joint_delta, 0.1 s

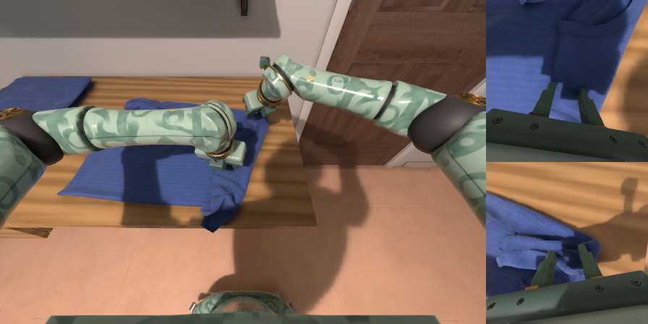R joints 97 20 -88 81 -140 71 22, 694 -37 828, 52 24 -82, 43 -90 0, 38. L joints 93 25 -90 113 94 -104 -71, 504 45 789, 28 -6 -96, -21 -98 0, 38. Torso joints 184. Base. Head 0 54. Camera 212 0 1205, 58 0 -81, 0 -100 0

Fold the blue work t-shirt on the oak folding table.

R487498498493492488505500 L492499498496489505496500 B500500500 E500499
